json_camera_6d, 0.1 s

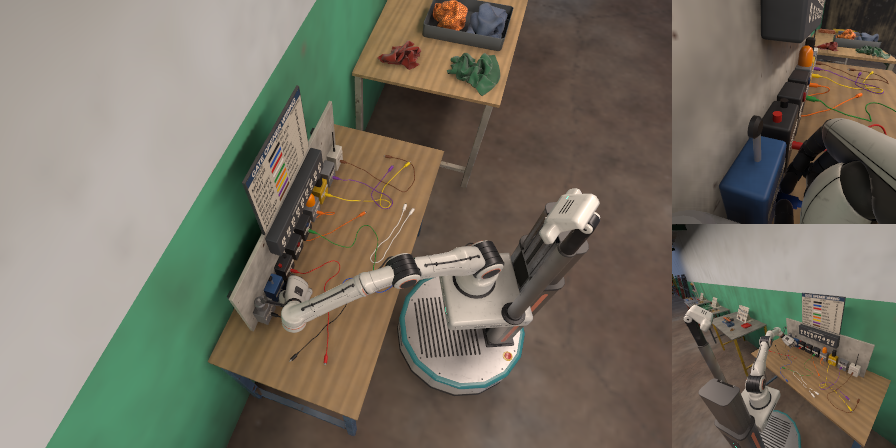R -217 279 1902, -41 28 87, 39 -81 44, 0, tips 22 51 154, 26 81 157, 9 64 89, -15 61 80, -31 59 72. Base. Camera 1819, -5 -50 -87
{"arm": {"position": [-0.217, 0.279, 1.902], "rotation": [-0.824, -0.522, -0.222, 0.391, -0.806, 0.444], "gripper": 0.000, "thumb": [0.022, 0.051, 0.154], "index": [0.026, 0.081, 0.157], "middle": [0.009, 0.064, 0.089], "ring": [-0.015, 0.061, 0.080], "little": [-0.031, 0.059, 0.072]}, "base": [0.000, 0.000, 0.000]}

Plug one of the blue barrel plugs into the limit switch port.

{"arm": {"position": [-0.217, 0.280, 1.902], "rotation": [-0.824, -0.521, -0.223, 0.390, -0.807, 0.444], "gripper": 0.007, "thumb": [0.022, 0.045, 0.154], "index": [0.025, 0.088, 0.157], "middle": [0.009, 0.063, 0.092], "ring": [-0.015, 0.060, 0.081], "little": [-0.030, 0.058, 0.074]}, "base": [0.000, 0.000, 0.000]}
